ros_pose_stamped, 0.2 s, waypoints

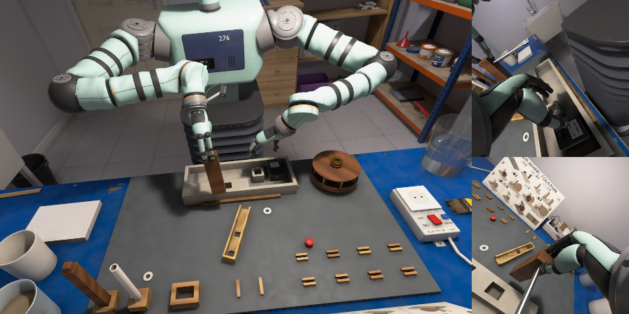R 415 -34 221, 13 8 -99, 99 0 13, 18, tips 11 27 106, 19 58 108, 2 59 109. L 312 128 121, -24 2 -97, -9 99 4, 56, tips 13 -5 105, 18 -74 105, 4 -73 105. Base. Camera 936 32 650, -75 0 -66, 7 100 -7
right_pose: {position: {x: 0.4151, y: -0.0340, z: 0.2215}, orientation: {x: 0.702, y: 0.708, z: 0.076, w: 0.018}}
right_gripper: {position: 0.0182}
right_thumb: {thumb_x: 0.0110, thumb_y: 0.0274, thumb_z: 0.1062}
right_index: {index_x: 0.0191, index_y: 0.0578, index_z: 0.1081}
right_middle: {middle_x: 0.0025, middle_y: 0.0586, middle_z: 0.1091}
left_pose: {position: {x: 0.3124, y: 0.1282, z: 0.1212}, orientation: {x: 0.049, y: -0.992, z: -0.015, w: 0.118}}
left_gripper: {position: 0.0564}
left_thumb: {thumb_x: 0.0126, thumb_y: -0.0047, thumb_z: 0.1049}
left_index: {index_x: 0.0181, index_y: -0.0740, index_z: 0.1049}
left_middle: {middle_x: 0.0036, middle_y: -0.0734, middle_z: 0.1055}
base: {forward: 0.0000, left: 0.0000, turn_left: 0.000}

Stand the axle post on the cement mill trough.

right_pose: {position: {x: 0.3756, y: -0.0204, z: 0.2170}, orientation: {x: 0.704, y: 0.709, z: 0.050, w: 0.013}}
right_gripper: {position: 0.0042}
right_thumb: {thumb_x: 0.0128, thumb_y: 0.0538, thumb_z: 0.0967}
right_index: {index_x: 0.0182, index_y: 0.0461, index_z: 0.1057}
right_middle: {middle_x: 0.0039, middle_y: 0.0452, middle_z: 0.1050}
left_thumb: {thumb_x: 0.0124, thumb_y: -0.0042, thumb_z: 0.1047}
left_index: {index_x: 0.0182, index_y: -0.0738, index_z: 0.1048}
left_middle: {middle_x: 0.0036, middle_y: -0.0732, middle_z: 0.1054}
base: {forward: 0.0000, left: -0.0008, turn_left: 0.000}
